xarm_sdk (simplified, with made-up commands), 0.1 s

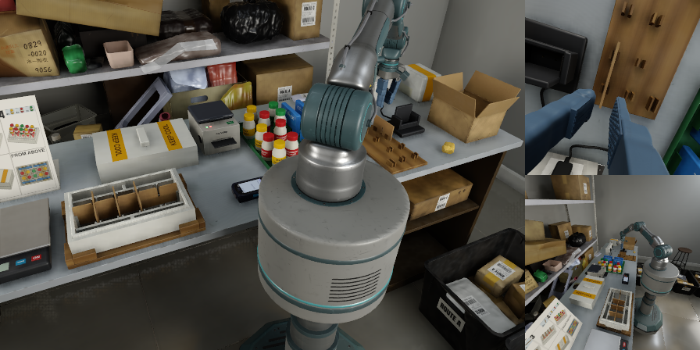R 583 -454 137, 0 1 -100, -17 98 1, 22. Base. Camera -651 340 790, 79 -21 -58, -25 -97 1
arm.set_servo_cartesian([582.7, -453.9, 137.1, 179.5, -0.1, -170.1])
arm.set_gripper_position(208)
base.move(0.0, 0.0, 0.0)

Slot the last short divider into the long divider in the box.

arm.set_servo_cartesian([585.9, -462.0, 113.0, 180.1, 0.2, -170.1])
base.move(0.1, 0.0, 0.0)
